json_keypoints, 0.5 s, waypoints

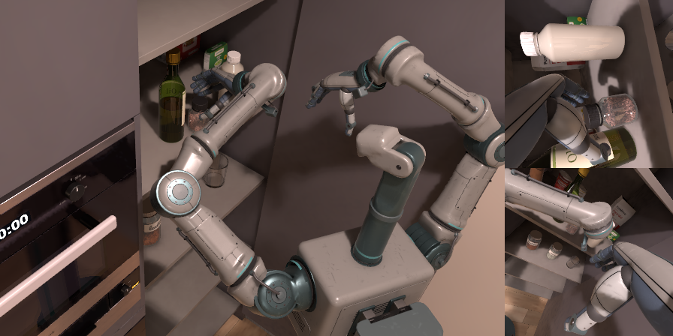R 300 0 199, 0 0 -100, 94 33 0, 93, tips 15 -10 122, 21 103 119, 4 105 123, -13 105 119, -28 101 98. L 564 198 80, 19 72 -67, -97 24 -1, 84, tips 14 2 122, 21 -96 121, 4 -97 123, -13 -97 120, -28 -96 101. Camera -465 602 885, 64 -36 -67, -39 -91 12
{"right": {"points": [300.3, 0.1, 319.4, 246.9, -18.7, 199.4, 353.5, 18.9, 199.3], "thumb": [14.8, -9.7, 122.0], "index": [21.3, 103.4, 119.1], "middle": [3.9, 105.1, 122.9], "ring": [-12.6, 105.4, 119.5], "little": [-28.4, 101.5, 98.4]}, "left": {"points": [541.7, 111.9, 160.4, 513.3, 210.4, 79.1, 614.6, 185.4, 80.4], "thumb": [14.4, 2.5, 121.9], "index": [20.9, -96.3, 121.2], "middle": [4.2, -97.3, 123.1], "ring": [-12.8, -97.5, 119.6], "little": [-28.3, -96.5, 101.2]}}

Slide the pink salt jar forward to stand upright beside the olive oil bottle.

{"right": {"points": [299.4, -0.1, 319.5, 246.1, -18.9, 199.5, 352.8, 18.7, 199.5]}, "left": {"points": [526.0, 77.8, 249.9, 483.4, 155.7, 153.9, 585.0, 135.1, 148.3], "thumb": [15.4, 1.5, 121.9], "index": [20.8, -96.5, 121.8], "middle": [4.6, -98.0, 122.9], "ring": [-12.8, -97.7, 119.6], "little": [-28.5, -96.5, 100.7]}}
